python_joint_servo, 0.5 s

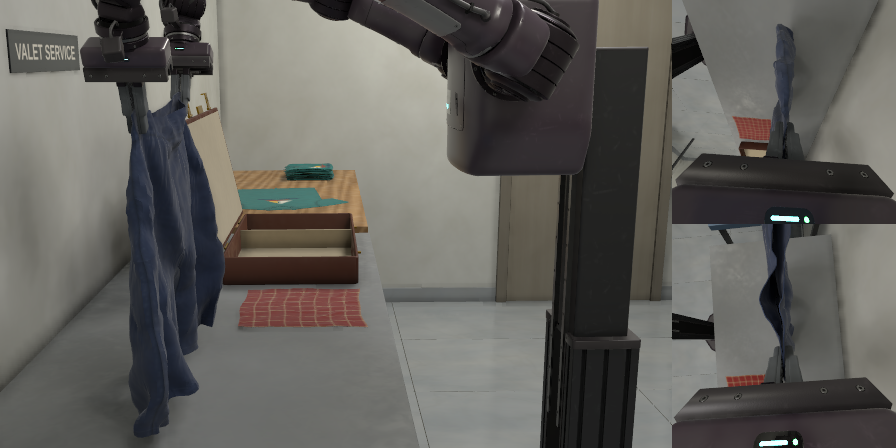R joints 119 24 -113 56 -84 45 33, 618 -159 485, 1 37 -93, 100 0 1, 3. L joints 119 25 -113 56 -84 46 33, 617 161 484, 0 -38 -93, 100 0 0, 3. Torso joints 876. Base. Camera 346 1251 571, -1 -98 -21, -100 1 0
right.servo_j([2.072, 0.424, -1.964, 0.978, -1.460, 0.793, 0.572])
right.gripper.move(0.003)
left.servo_j([2.070, 0.428, -1.967, 0.977, -1.461, 0.800, 0.570])
left.gripper.move(0.003)
torso.move(0.876)
base.move(0.000, 0.000, 0.000)

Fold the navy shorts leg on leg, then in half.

right.servo_j([2.071, 0.433, -1.958, 0.989, -1.461, 0.788, 0.575])
right.gripper.move(0.000)
left.servo_j([2.069, 0.433, -1.963, 0.983, -1.461, 0.797, 0.572])
left.gripper.move(0.000)
